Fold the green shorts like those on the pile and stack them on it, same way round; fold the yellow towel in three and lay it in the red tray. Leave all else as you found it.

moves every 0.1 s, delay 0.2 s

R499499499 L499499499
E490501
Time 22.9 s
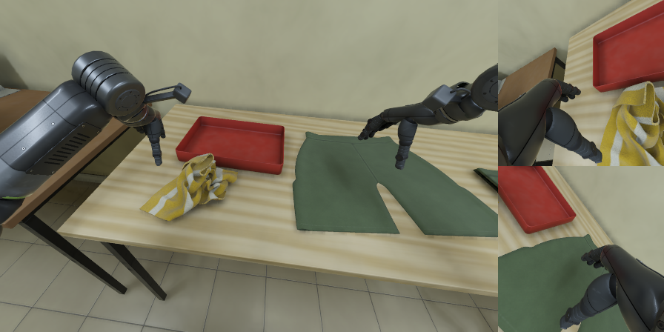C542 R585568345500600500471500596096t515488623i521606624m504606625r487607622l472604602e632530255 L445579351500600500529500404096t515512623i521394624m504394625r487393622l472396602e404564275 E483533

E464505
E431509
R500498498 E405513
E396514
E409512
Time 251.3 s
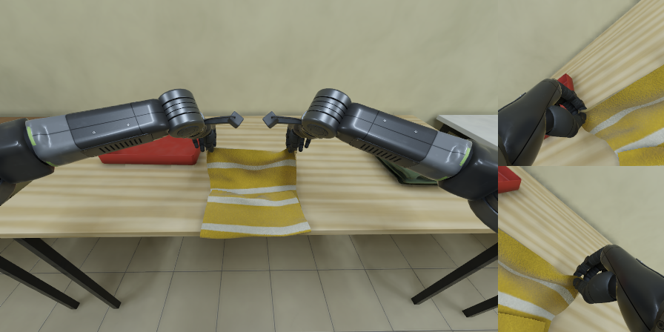C538 R533582370500598518499482598000t519548621i522560626m504554624r488551622l472554609e599551293 L472582370499598518501518402000t515450620i520441626m504445624r487449622l472447609e407540291 E500529

hold
hold
R500498498
R500498496501500500500 L500499496501500500500
R500499493502500500500 L500499492502500500500
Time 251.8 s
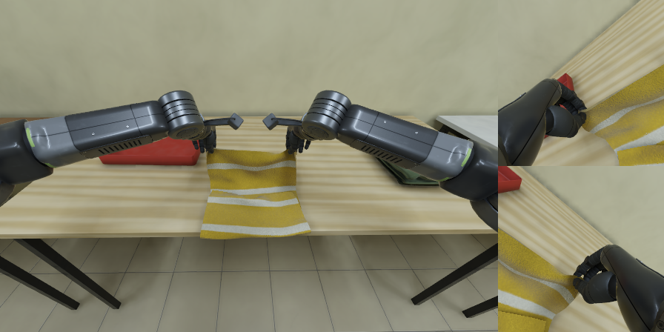C538 R533582370500598518499482598000t519548621i522560626m504554624r488551622l472554609e599550293 L472582370499598518501518402000t515450620i520441626m504445624r487449622l472447609e406540291 E500529

R500501486504500500500 L500501485504500500500
R501503481505500500500 L500502478505500500500
R501504476506500500500 L500504473506501500500
R501505474507500500500 L501505471507500499500
R500507473508500500500m501490495 L501508470508500500500e487506493
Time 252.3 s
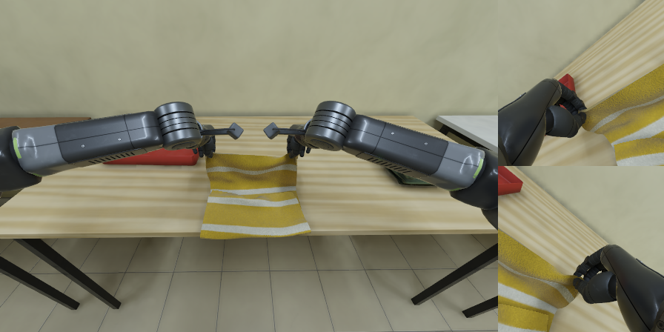C538 R533583363500597525499475597000t519548621i522560626m504554624r488551622l472554609e604552290 L472583362499597525501525403000t515450620i520440626m504445624r487449622l472447609e402541289 E500529

R501509474508500500500e513506491 L500509471508500500500e490504493
R501511475508500500500 L500511472508500500500
R501512475508500500500 L500511473508500500500
R501514475507500500500 L500514474508500500500
R501514477507500500500 L501514475507500500500
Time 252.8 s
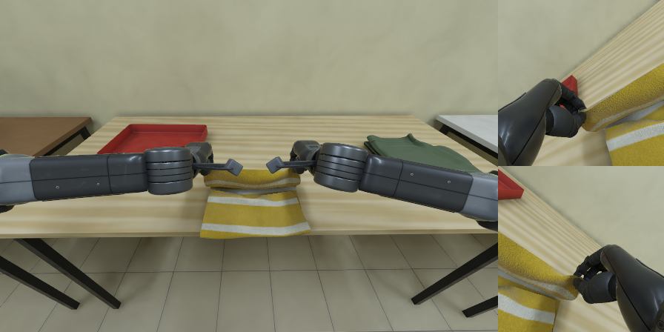C538 R533587352499593537499463593000t519548621i522560626m504554624r488551622l472554609e609555286 L472587350500593537501537407000t515450620i520440626m504446624r487449622l472447609e397543286 E500529

R501514478508500500500 L501514476507500500500
R500513480508500500500 L500514478507500500500e500511501
R501513481507500500500 L500513479507500500500e501510502
R500513482506500500500 L500513480507500500500
R501513483505501500500e501510497 L500513481506500500500
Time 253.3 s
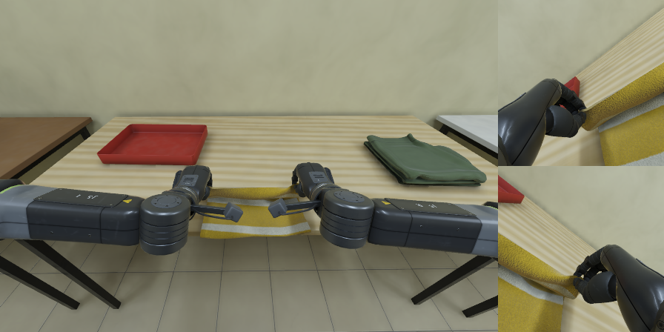C538 R534594342499587549499451587000t519548621i522560626m504554624r488551622l472554609e613562283 L473594339500587549501549413000t515450620i520440626m504446624r487449622l472447609e395550286 E500529

R501512484506501500500e501509497 L500513483506500500500
R501512485506500499500 L500512484506500500500
R501513486506500499500 L500512485505500501500
R500511488505500500500 L500511487504500501500
R500510489504500500500 L500510488504500500500
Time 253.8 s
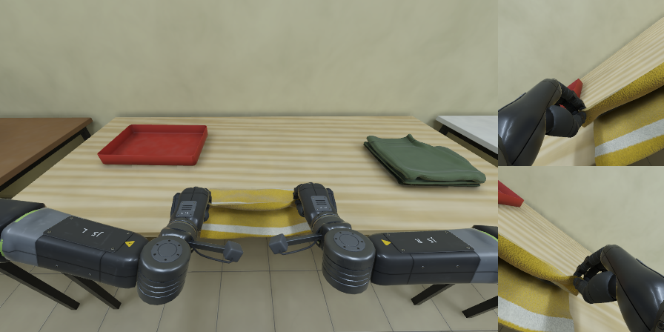C538 R534601335499582558499442582000t519548621i522560626m504554624r488551622l472554609e614568282 L473601331500581558501558419000t515449620i520440626m504446624r487449622l472447609e396556287 E500529

R500509490503500500500 L499509489504500500500
R500509490503500500500 L499508490503500500500
R500507491 L500508492502500500500
R500506493502500500500 L500506493502500500500
R500504495 L500504495502500500500
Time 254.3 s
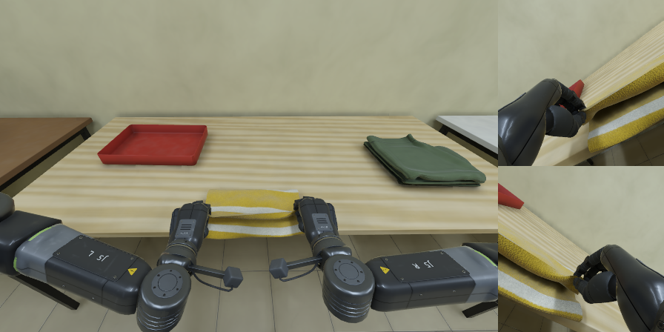C538 R535606330499578563499437578000t519548621i522560626m504554624r488551622l472554609e614574280 L473606326499578563501563422000t515449620i520440626m504446624r487449622l472447609e398562288 E500529

L500502497
R500500498501500500500
R500499499
L499499499
Le501497501
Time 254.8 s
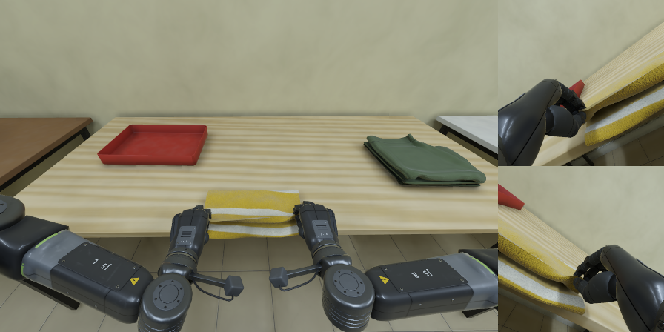C538 R535608328499576564499436576000t519548621i522560626m504554624r488551622l472554609e614576279 L473608324499577564501564423000t515449620i520440626m504446624r487449622l472447609e399565289 E500529

hold
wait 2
R500499500
R500499501 L500499501 B498500500
R500499504 L500499504 B496500500
R500498505e499495503 L500499505 B494500500
